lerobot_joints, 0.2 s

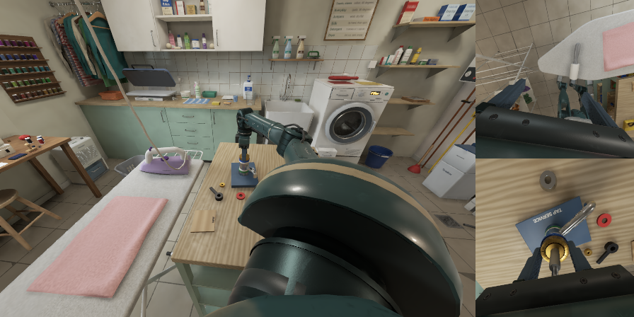R joints 58 71 -48 46 -105 91 127, 408 -678 133, 0 0 -100, -41 91 0, 50. L joints -24 137 37 88 132 -94 25, 436 321 428, 0 0 -100, 0 -100 0, 110. Torso joints 477. Base. Head -58 33. Camera 76 -76 565, 44 -71 -55, -85 -53 0
{"right_j1.pos": 57.6, "right_j2.pos": 71.1, "right_j3.pos": -48.2, "right_j4.pos": 46.5, "right_j5.pos": -104.8, "right_j6.pos": 91.0, "right_j7.pos": 127.1, "right_grip.pos": 45, "left_j1.pos": -23.7, "left_j2.pos": 136.7, "left_j3.pos": 37.0, "left_j4.pos": 88.3, "left_j5.pos": 131.8, "left_j6.pos": -94.3, "left_j7.pos": 24.8, "left_grip.pos": 100, "t1.pos": 476.7, "forward.pos": 0.0, "left.pos": 0.0, "turn_left.pos": 0.0, "pan.pos": -58.3, "tilt.pos": 33.2}

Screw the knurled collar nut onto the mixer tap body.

{"right_j1.pos": 56.9, "right_j2.pos": 71.0, "right_j3.pos": -47.1, "right_j4.pos": 46.8, "right_j5.pos": -105.2, "right_j6.pos": 91.3, "right_j7.pos": 154.3, "right_grip.pos": 37, "left_j1.pos": -23.7, "left_j2.pos": 136.7, "left_j3.pos": 36.9, "left_j4.pos": 88.3, "left_j5.pos": 131.8, "left_j6.pos": -94.3, "left_j7.pos": 24.8, "left_grip.pos": 100, "t1.pos": 476.7, "forward.pos": 0.0, "left.pos": 0.0, "turn_left.pos": 0.0, "pan.pos": -58.2, "tilt.pos": 33.2}
